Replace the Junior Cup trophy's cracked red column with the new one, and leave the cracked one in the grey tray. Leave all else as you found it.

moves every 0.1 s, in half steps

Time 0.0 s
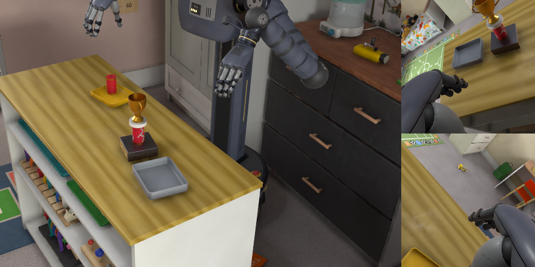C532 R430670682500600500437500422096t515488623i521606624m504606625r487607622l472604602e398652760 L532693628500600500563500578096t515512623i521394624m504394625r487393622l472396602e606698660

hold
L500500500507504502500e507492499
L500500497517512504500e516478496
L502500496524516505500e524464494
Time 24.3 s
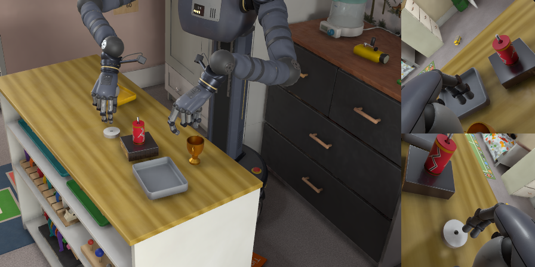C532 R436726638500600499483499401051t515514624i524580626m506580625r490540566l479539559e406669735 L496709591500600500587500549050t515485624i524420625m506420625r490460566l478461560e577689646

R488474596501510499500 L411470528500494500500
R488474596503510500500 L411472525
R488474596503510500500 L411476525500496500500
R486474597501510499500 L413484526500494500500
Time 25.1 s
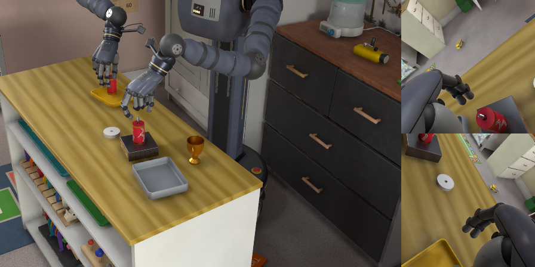C532 R431715679500600499468499405050t515515624i524580626m506580625r490540566l479539559e392663770 L462704601500600500584500554050t515486624i524421625m506421625r490460566l478461560e550684646

R489482589501510499500 L499516501
R491490576501508499500
R494506549
R498516524
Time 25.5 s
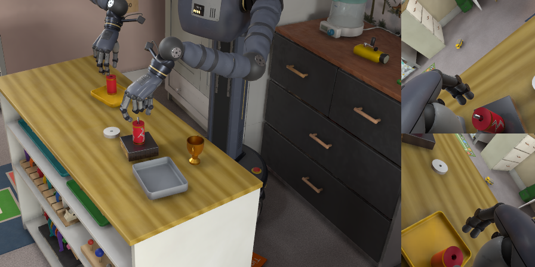C532 R429713695500600499463500407050t515515624i524580626m506580625r490540566l479539559e392661785 L462706602500600500584500554050t515486624i524421625m506421625r490460566l478461560e550685647

R498512507
hold
R500500500500502500500
hold
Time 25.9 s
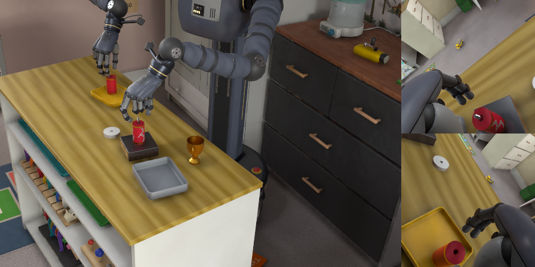C532 R429715696500600500463500407050t515515624i524580626m506580625r490540566l479539559e392661786 L462706601500600500584500554050t515486624i524421625m506421625r490460566l478461560e550685647

hold
R500512500t500501500i500499500m500499500 L500512500t500499500i500501500m500501500
R501524501t500508499i499495499m500496499r500500498l500500499 L500526500t500492499i500504499m500504499r500500499l500500499
R501532501t500503500i500498500m500498500r500500499l501500500 L501536501t500497500i500502500m500501500r500499500l501500500
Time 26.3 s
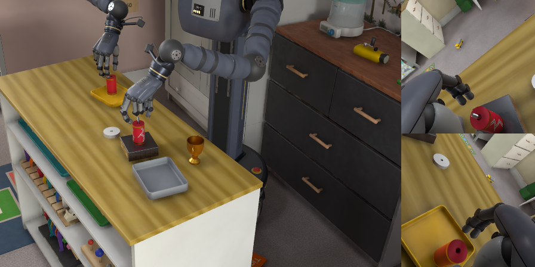C532 R429717696500600500462500407047t515516624i524578625m506578625r490540566l479539559e392662786 L462709602500600500584500554046t515484624i524422625m506422625r490460566l478461559e551687647

R501536501t501509499i499495499m500495499r500500498l500500498 L501538501t501491499i500505500m500504499r500499498l501499498
R501532501t500499500i500500501m500500501r500500501l500500501 L503534503t500501500i500499500m500500501r500500501l500500501
R503526503t500506500i500496500m500497500r500500499l500500499 L501528501t500494500i500503500m500503500r500500499l500500499
R501514501t499501500r500500501l500500501 L501516501t500499500i500503500r500500501l500500501
